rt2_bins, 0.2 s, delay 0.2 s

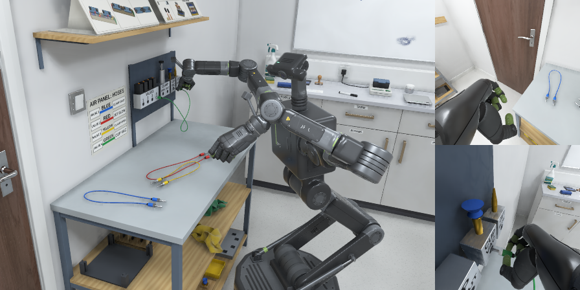R 408 -746 221, 40 -30 -86, -60 -80 0, 2, tips 17 34 106, 19 57 108, 6 45 63, -10 43 56, -22 42 51. L 461 277 284, 18 -45 -88, -93 -36 0, 13, tips 17 -27 106, 17 -67 107, 6 -44 74, -10 -40 66, -22 -39 59. Base. Camera 787 1323 792, -26 -88 -39, -96 27 4

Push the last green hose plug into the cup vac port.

0 134 124 129 128 128 128 255 128 128 128 128 128 128 128 128 128 128 128 128 128 128 128 128 129 128 128 128 128 220 128 128 128 128 128 128 128 128 128 128 128 128 128 128 128 128 128 128
